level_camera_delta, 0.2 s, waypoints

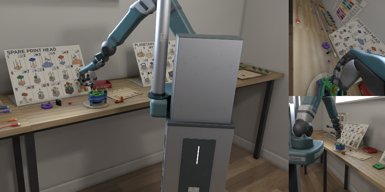R -274 452 1404, 0 100 0, -95 0 32, 2, tips 18 35 105, 18 58 108, 7 46 62. Base. Camera 558, 1 33 94, 100 -4 0

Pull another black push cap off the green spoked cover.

R460512523500502500498t500502499i502492495m500500500 B500500500
